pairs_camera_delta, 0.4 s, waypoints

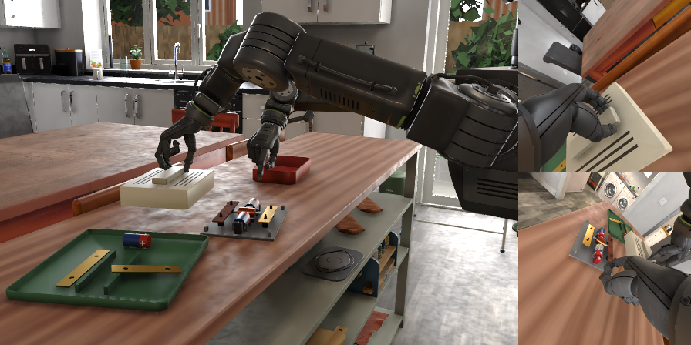R 19 0 1199, -1 97 24, -52 20 -83, 0, tips 28 65 79, 24 92 102, 4 34 53, -8 31 49, -19 32 46. L -177 -12 1093, -2 99 16, 98 4 -18, 25, tips 13 -23 104, 20 -60 105, 5 -60 105, -9 -36 47, -18 -35 42. Camera 346, 1 -97 -23

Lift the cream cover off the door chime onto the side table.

R: position x=+0 y=+0 z=+0 thumb thumb_x=+0 thumb_y=+0 thumb_z=+0 index index_x=+0 index_y=+0 index_z=+0 middle middle_x=+0 middle_y=+0 middle_z=+1 ring ring_x=+0 ring_y=+0 ring_z=+0 little little_x=+0 little_y=+0 little_z=+0 | L: position x=-18 y=+43 z=+15 rotation rx=+0.9 ry=+0.0 rz=+0.1 grip=-15 thumb thumb_x=+5 thumb_y=-38 thumb_z=-21 index index_x=-3 index_y=+22 index_z=-8 middle middle_x=-1 middle_y=+19 middle_z=-8 ring ring_x=+0 ring_y=+0 ring_z=+0 little little_x=+0 little_y=+0 little_z=+0
